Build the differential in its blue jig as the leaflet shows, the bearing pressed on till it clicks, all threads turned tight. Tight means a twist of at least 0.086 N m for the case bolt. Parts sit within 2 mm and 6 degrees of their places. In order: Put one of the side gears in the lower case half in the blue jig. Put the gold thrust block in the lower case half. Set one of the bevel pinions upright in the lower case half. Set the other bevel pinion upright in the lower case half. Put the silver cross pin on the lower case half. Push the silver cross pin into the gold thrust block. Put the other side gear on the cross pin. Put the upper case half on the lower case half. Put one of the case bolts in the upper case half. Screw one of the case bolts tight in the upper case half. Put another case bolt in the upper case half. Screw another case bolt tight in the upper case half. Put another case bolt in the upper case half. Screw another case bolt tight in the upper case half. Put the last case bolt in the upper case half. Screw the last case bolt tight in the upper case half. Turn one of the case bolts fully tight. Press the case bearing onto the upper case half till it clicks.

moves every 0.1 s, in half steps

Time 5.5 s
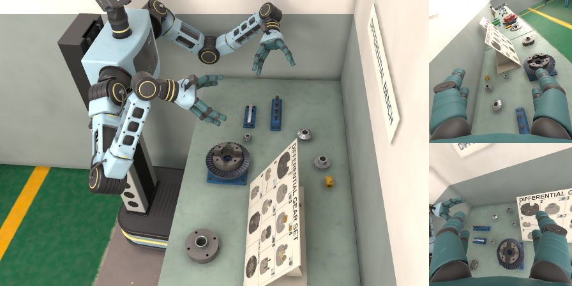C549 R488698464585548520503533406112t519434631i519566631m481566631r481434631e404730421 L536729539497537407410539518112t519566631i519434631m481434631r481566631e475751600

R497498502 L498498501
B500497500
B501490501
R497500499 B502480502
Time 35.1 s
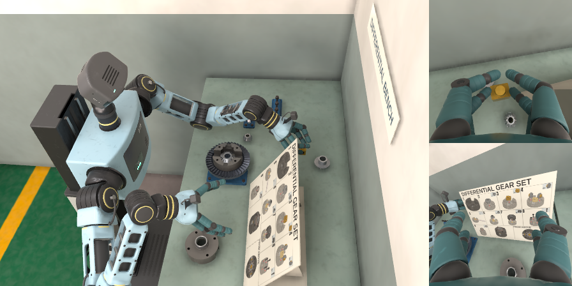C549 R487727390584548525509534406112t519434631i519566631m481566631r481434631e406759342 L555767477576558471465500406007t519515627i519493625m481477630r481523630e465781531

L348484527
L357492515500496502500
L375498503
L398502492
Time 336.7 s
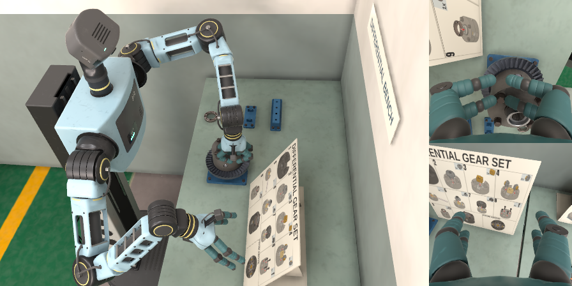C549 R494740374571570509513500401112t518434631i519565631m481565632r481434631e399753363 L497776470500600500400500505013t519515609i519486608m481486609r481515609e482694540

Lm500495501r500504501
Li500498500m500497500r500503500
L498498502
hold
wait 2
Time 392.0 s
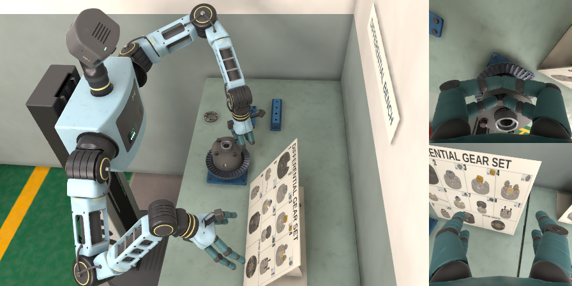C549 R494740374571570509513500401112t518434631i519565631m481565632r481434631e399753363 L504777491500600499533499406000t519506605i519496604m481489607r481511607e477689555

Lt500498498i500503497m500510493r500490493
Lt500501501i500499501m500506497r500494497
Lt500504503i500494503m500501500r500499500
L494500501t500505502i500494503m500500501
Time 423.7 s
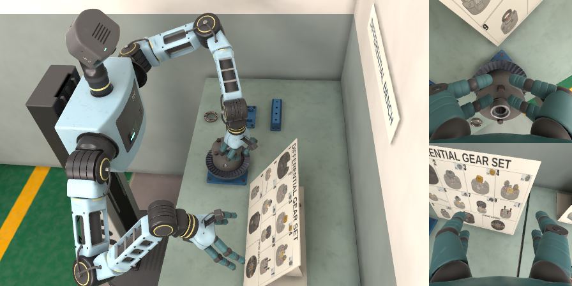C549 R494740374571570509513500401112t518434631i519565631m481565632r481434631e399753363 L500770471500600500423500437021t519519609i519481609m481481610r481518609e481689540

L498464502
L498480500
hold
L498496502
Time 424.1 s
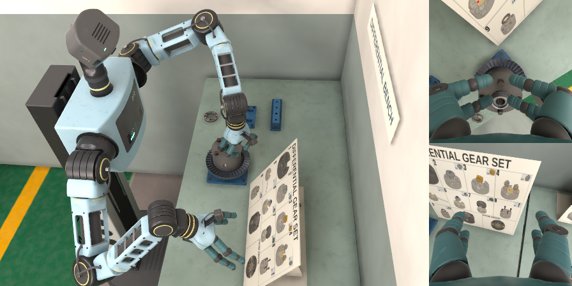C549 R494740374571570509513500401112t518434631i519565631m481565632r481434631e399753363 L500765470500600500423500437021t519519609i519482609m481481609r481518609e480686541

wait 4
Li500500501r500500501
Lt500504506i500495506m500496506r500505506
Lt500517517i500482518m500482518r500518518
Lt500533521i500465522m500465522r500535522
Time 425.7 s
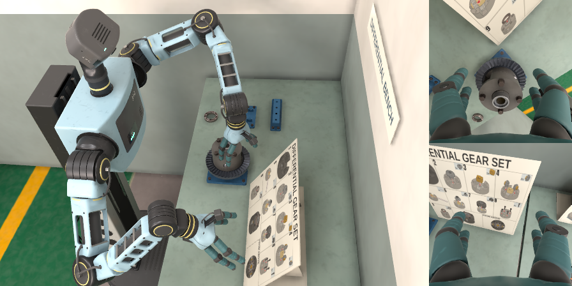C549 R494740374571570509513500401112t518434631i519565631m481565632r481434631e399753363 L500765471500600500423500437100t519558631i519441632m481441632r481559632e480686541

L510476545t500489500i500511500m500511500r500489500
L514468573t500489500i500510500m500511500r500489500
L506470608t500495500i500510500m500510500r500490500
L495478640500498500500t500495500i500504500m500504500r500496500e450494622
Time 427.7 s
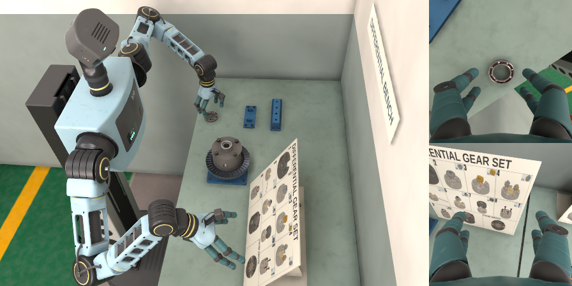C549 R494740374571570509513500401112t518434631i519565631m481565632r481434631e399753363 L473791553500600500425500434071t519544631i519456632m481456631r481543632e416712599

hold
hold
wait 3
L498510498
L496524499t500498500i500502500m500503500r500498500
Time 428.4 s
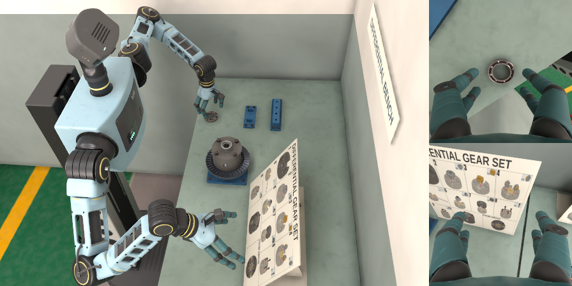C549 R494740374571570509513500401112t518434631i519565631m481565632r481434631e399753363 L473791553500600500425500434071t519544631i519456632m481456631r481543632e416712599

L496542499t500492499i500512499m500512499r500488499
L496552499t500498500i500502500m500503500r500498500e532492500
L496548499t500489499i500516498m500516498r500484498e530490500
L498538498t500494500i500505500m500505500r500495500
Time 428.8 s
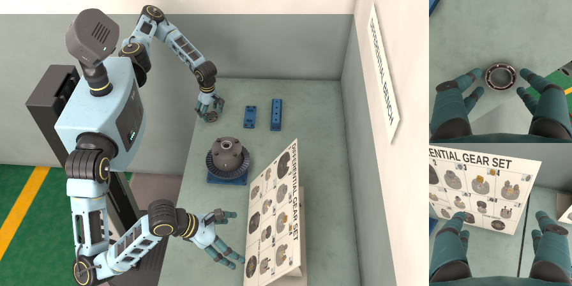C549 R494740374571570509513500401112t518434631i519565631m481565632r481434631e399753363 L472799553500600500425500434059t519538631i519463631m481463631r481537631e421711599

Lt500488500i500510500m500510500r500490500
Lt500492499i500511498m500511498r500489498
Lt500483495i500528491m500528491r500472491
L498502500t500473490i500543480m500543480r500457480
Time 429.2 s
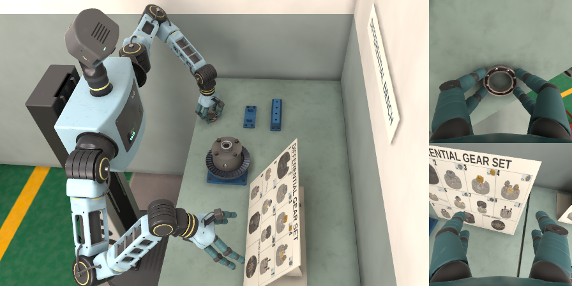C549 R493740374571570509513500401112t518434631i519565631m481565632r481434631e399753363 L472801553500600500425500434044t519530630i519470631m481470631r481530631e422711598

Lt500471489i500546477m500546477r500455477
Li500545477
hold
Lm500544478
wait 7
L498490500
L500476500
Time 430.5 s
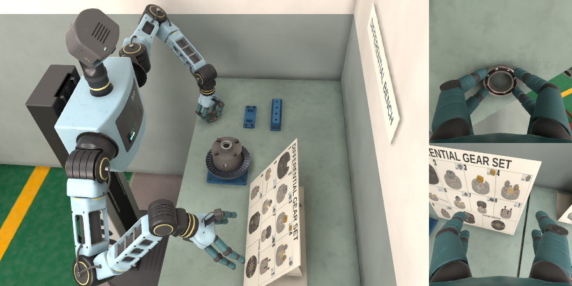C549 R494740374571570509513500401112t518434631i519565631m481565632r481434631e399753363 L472801553500600500425500434041t520529630i519471631m481471630r481529631e422711598

L510450499
L522424495
L536398481
L548380463500502500500
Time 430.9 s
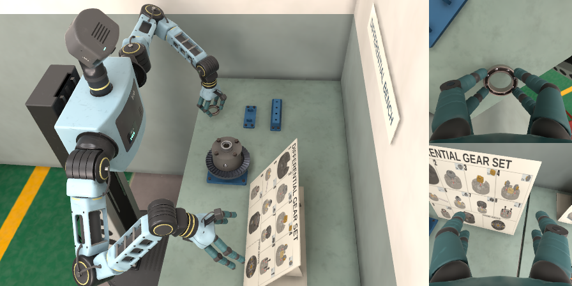C549 R493740374571570509513500401112t518434631i519565631m481565632r481434631e399753363 L476789552500600500425500434041t520529630i519471631m481471630r481529631e420710599

L556374436500504500500
L557380412500504500500
L556396388500504500500
L551412370500504500500
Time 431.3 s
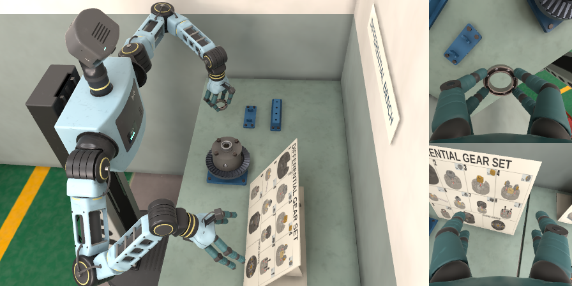C549 R494740374571570509513500401112t518434631i519565631m481565632r481434631e399753363 L485771538500600500424500435041t520529630i519471631m481471630r481529631e433708597

L543430357500504500500e647456436
L538444348500504500500e646452418
L529460341500504500500e642454398
L522474336500504500500e630462388
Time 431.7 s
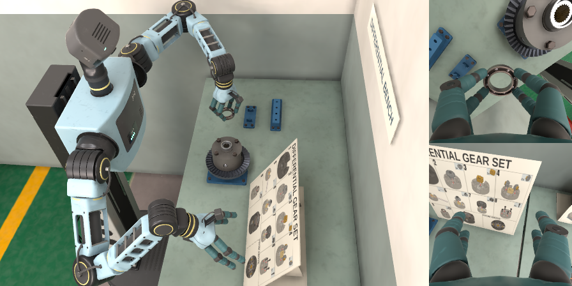C549 R494740374571570509513500401112t518434631i519565631m481565632r481434631e399753363 L492762514500600501422500437041t520529630i519471631m481471630r481529631e456701585

L511486339498504498500e613470380
L502498348498504498500
L491506370
L484512395i501544477m501544477r501456477
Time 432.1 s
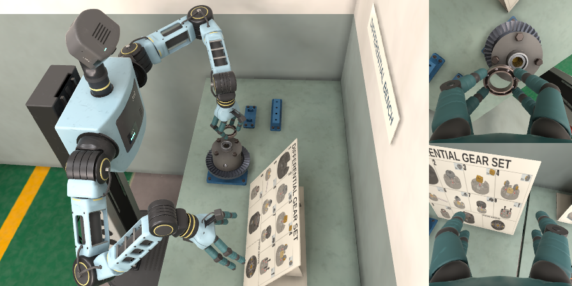C549 R494740374571570509513500401112t518434631i519565631m481565632r481434631e399753363 L492762491500600501421501438041t520529630i519471631m481471630r481529631e473697566

L482512426498502498500i501544477m501544477r501456477
L483512452t498473490i501544477m501544477r501456477
L488508473i501544477m501544477r501456477
Li501544477m501544477r501456477
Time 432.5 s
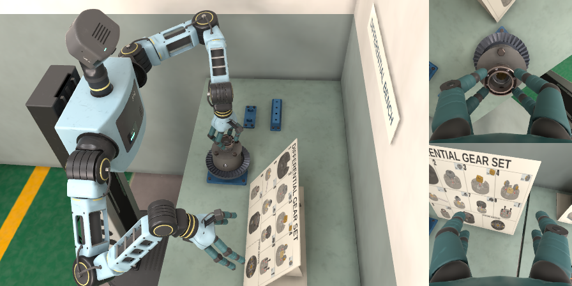C549 R494740374571570509513500401112t518434631i519565631m481565632r481434631e399753363 L490764483500600501421501439041t519529630i519471630m481471630r481529630e477697558

L496500497498500500500i501544477m501543477r501456477
Li501544477m501544477r501456477
L498498502i501544477m501544477r501456477
Li501544477m501544477r501456477
Li501544477m501544477r501456477
Li502544477m502544477r502456477
Li502544477m502544477r502456477
Li502544477m502544477r502456477
Li502544477m502544477r502456477
Li502544477m502544477r502456477
L498500502i502544477m502544477r502456477
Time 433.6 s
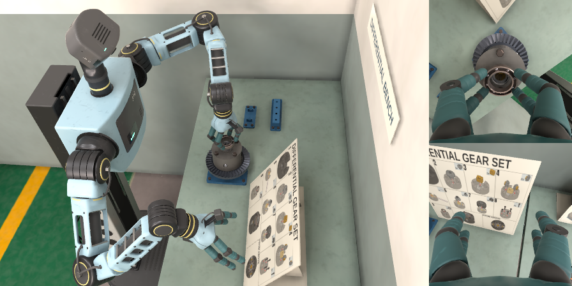C549 R494740374571570509513500401112t518434631i519565631m481565632r481434631e399753363 L490764483500600500421500439041t519529630i519471630m481471630r481529630e477697558

L498506502i502544477m502544477r502456477
L498514502i502544477m502544477r502456477
L498520502i502544477m502544477r502456477
L498522502i502544477m502544477r502456477
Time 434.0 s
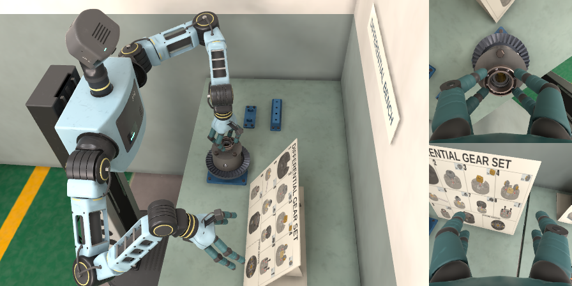C549 R494740374571570509513500401112t518434631i519565631m481565632r481434631e399753363 L490766483500600500421500439041t519529630i519471630m481471630r481529630e477698557

L498520502i502544477m502544477r502456477
L498516502i502544477m502544477r502456477
Li502544477m502544477r502456477
Li502544477m502544477r502456477
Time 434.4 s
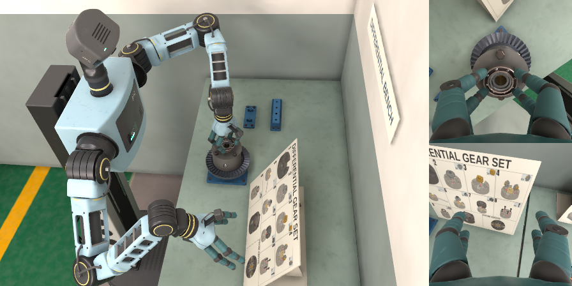C549 R494740374571570509513500401112t518434631i519565631m481565632r481434631e399753363 L490769483500600500421500439041t519529630i519471630m481471630r481529630e478700557

Li502544477m502544477r502456477
Li502544477m502544477r502456477
Li502544477m502544477r502456477
Li502544477m502544477r502456477
Li502544477m502544477r502456477
L498502502i502544477m502544477r502456477
L498504502i502544477m502544477r502456477
L498510502i502544477m502544477r502456477
L498512500i502544477m502544477r502456477
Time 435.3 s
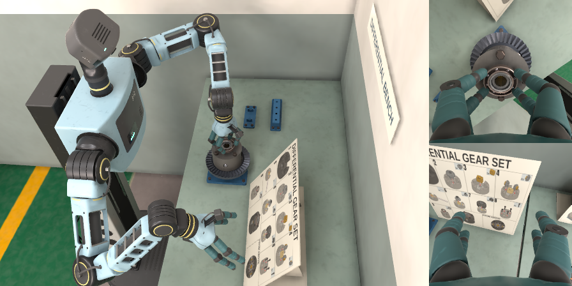C549 R494740374571570509513500401112t518434631i519565631m481565632r481434631e399753363 L490769483500600500421500439041t519529630i519471630m481471630r481529630e478700557

L498514500i502544477m502544477r502456477
L498520500i502544477m502544477r502456477
L498522502i502544477m502544477r502456477
L498524502
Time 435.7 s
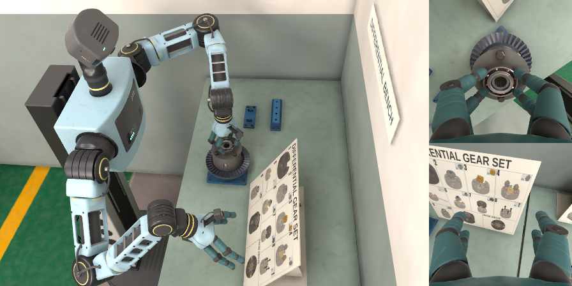C549 R493740374571570509513500401112t518434631i519565631m481565632r481434631e399753363 L490770483501600500421500439041t519529630i519471630m481471630r481529630e478700557

hold
hold
hold
L498514502
L498504502
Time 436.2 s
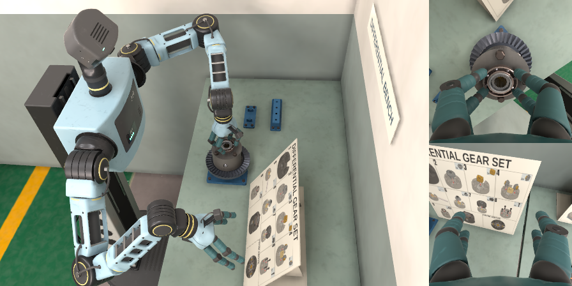C549 R493740374571570509513500401112t518434631i519565631m481565632r481434631e399753363 L490770483501600500421500439041t519529630i519471630m481471630r481529630e478700557

L498498502
L498492502
L498490502
hold
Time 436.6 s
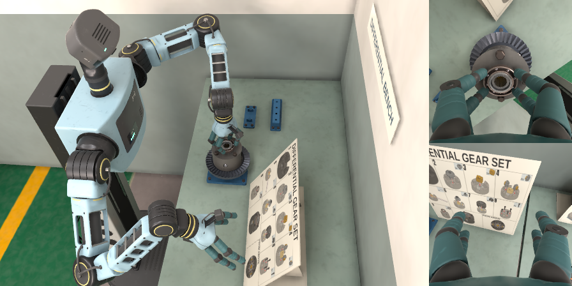C549 R494740374571570509513500401112t518434631i519565631m481565632r481434631e399754363 L490770483500600500421500439041t519529630i519471630m481471630r481529630e478700557

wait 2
L498496500
L498498500t500478493i500535486m500535486r500465486
L498500500t500493498i500513497m500513497r500487497
Lt500501500i500499500m500499500r500501500
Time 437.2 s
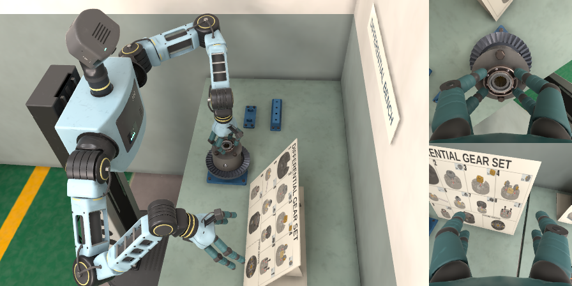C549 R493740374571570509513500401112t518434631i519565631m481565632r481434631e399753363 L490770483500600500421500439044t520530630i519470631m481470631r481530631e478700557

Lt499503500i500497500m500497500r500503500
Lt499505500i500495500m500495500r500505500
Lt499510501i500490500m500491500r500510500
L498500502t500510501i500490500m500490500r500511500
Lt500506501i500494500m500493500r500506500
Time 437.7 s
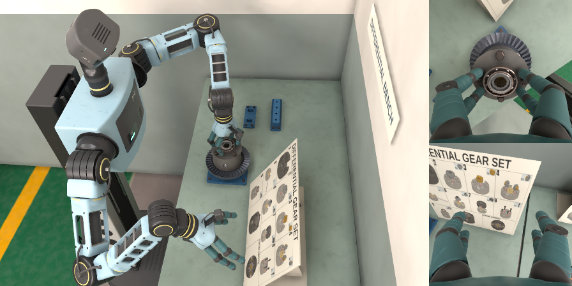C549 R494740374571570509513500401112t518434631i519565631m481565632r481434631e399753363 L490770483500600500421500439061t519539631i519462631m481462631r481538631e478700557

Lt500501500i500498500m500498500
Lt500499500
L498498502
L498488502
L499474504498500498500t500506500i500495500m500494500r500505500
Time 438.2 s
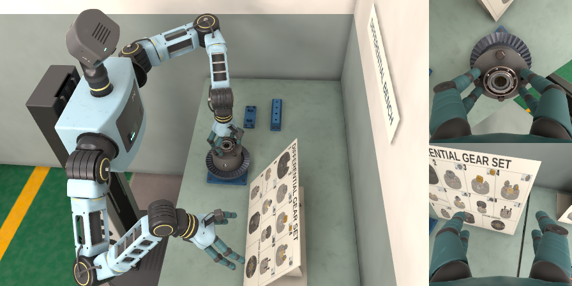C549 R494740374571570509513500401112t518434631i519565631m481565632r481434631e399753363 L490769483500600500421500439064t519540631i519459631m481460631r481541631e478700557

L504450516491494493500t500518500i500483500m500483500r500517500
L511432535484486486500t500523501i500475500m500475500r500525500
L526428573475476477500m500479500r500521500e430482610
L541434610465470468500t500511500e392496642
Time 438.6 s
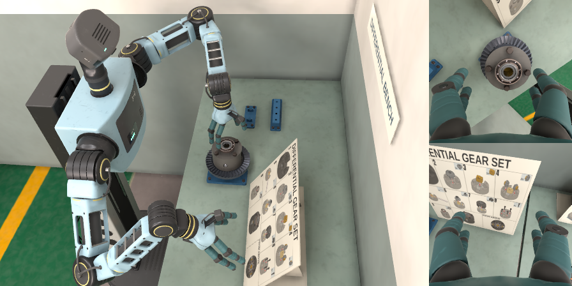C549 R494740373571570509513500401112t518434631i519565631m481565632r481434631e399754363 L493759489509599491426500433110t519563632i519437631m481437631r481563631e473697566

L553450638463466463500
L559464652464464460500
L561478657466464458500
L563488657470464458500
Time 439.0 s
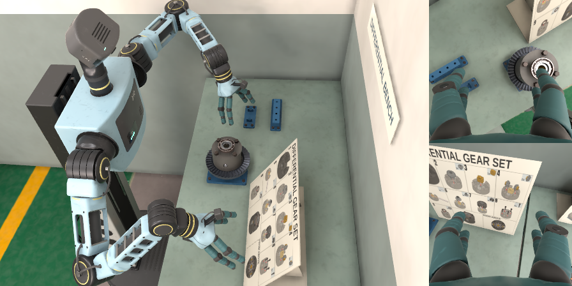C549 R493740374571570509513500401112t518434631i519565631m481565632r481434631e399753363 L503753512533591475440499420112t519566631i519434631m481434631r481566631e450702589

L561496653474466457500
L558500646478468459500
L549504629481472462500
L540506606486476468500
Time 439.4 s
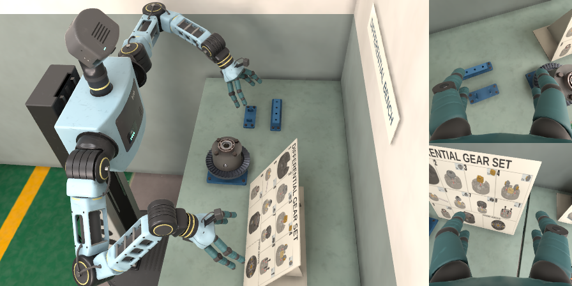C549 R493740374571570509513500401112t518434631i519565631m481565632r481434631e399753363 L513753534556578471454499411112t519566631i519434631m481434631r481566631e426708598

L530508577491482475500
L519506552494486483500e462510501
L510504529496492488500e476508501
L504502514e490508499
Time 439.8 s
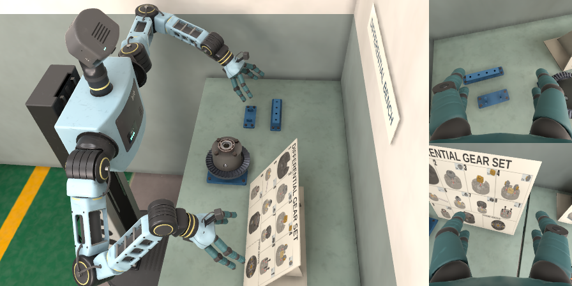C549 R494740374571570509513500401112t518434631i519565631m481565632r481434631e399753363 L517754542565571472460500408112t519566631i519434631m481434631r481566631e417709599

hold
hold
hold
hold
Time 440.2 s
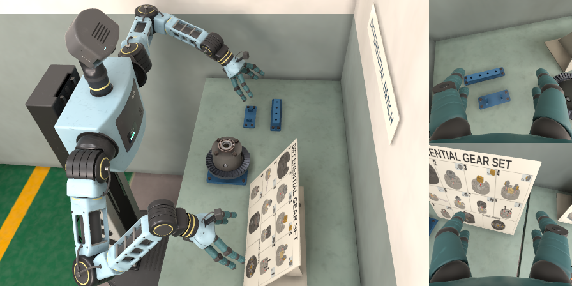C549 R494740374571570509513500401112t518434631i519565631m481565632r481434631e399753363 L517754542565570472461500408112t519566631i519434631m481434631r481566631e417710599

hold
hold
L498498498
hold
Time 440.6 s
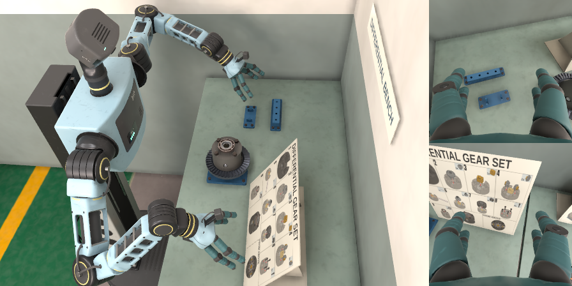C549 R494740374571570509513500401112t518434631i519565631m481565632r481434631e399753363 L517754542565570472461500408112t519566631i519434631m481434631r481566631e417710599

hold
hold
hold
hold
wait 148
done
